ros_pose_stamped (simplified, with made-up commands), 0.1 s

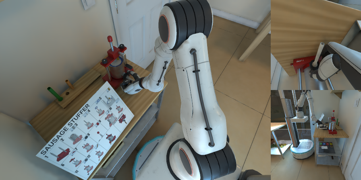R 603 -233 828, 93 -31 -20, 1 57 -82, 30, tips 22 31 177, 22 103 178, 9 61 105, -14 57 94, -31 55 85. Base. Camera 162 152 1614, 36 -37 -86, -77 -63 -5
pose: {position: {x: 0.6026, y: -0.2326, z: 0.8278}, orientation: {x: -0.254, y: 0.733, z: -0.386, w: 0.499}}
gripper: {position: 0.0302}
thumb: {thumb_x: 0.0218, thumb_y: 0.0306, thumb_z: 0.1769}
index: {index_x: 0.0217, index_y: 0.1029, index_z: 0.1784}
middle: {middle_x: 0.0087, middle_y: 0.0614, middle_z: 0.1049}
ring: {ring_x: -0.0138, ring_y: 0.0572, ring_z: 0.0939}
little: {little_x: -0.0306, little_y: 0.0555, little_z: 0.0845}
base: {forward: 0.0000, left: 0.0000, turn_left: 0.000}

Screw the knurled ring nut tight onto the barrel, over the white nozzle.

pose: {position: {x: 0.6026, y: -0.2324, z: 0.8279}, orientation: {x: -0.253, y: 0.733, z: -0.386, w: 0.499}}
gripper: {position: 0.0251}
thumb: {thumb_x: 0.0217, thumb_y: 0.0362, thumb_z: 0.1769}
index: {index_x: 0.0217, index_y: 0.0979, index_z: 0.1784}
middle: {middle_x: 0.0086, middle_y: 0.0619, middle_z: 0.1048}
little: {little_x: -0.0303, little_y: 0.0555, little_z: 0.0846}
